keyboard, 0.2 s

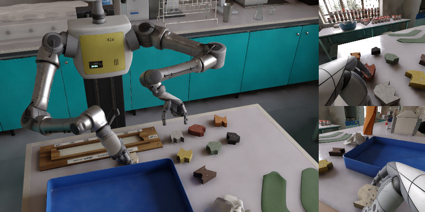R -121 922 979, 45 87 21, 34 5 -94, 33, tips 13 16 134, 16 82 135, 7 47 75, -11 44 66. L 73 880 1175, 5 88 -47, -98 -4 -18, 54, tips 11 -3 134, 16 -100 136, 7 -47 80, -11 -44 72. Base. Camera 1799, 0 56 83, 100 0 0

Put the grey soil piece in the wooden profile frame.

R> x15 middle 0 0 -1 ring 0 1 -3 L> d4 f16 s23 x6 thumb 0 -1 0 index 0 1 0
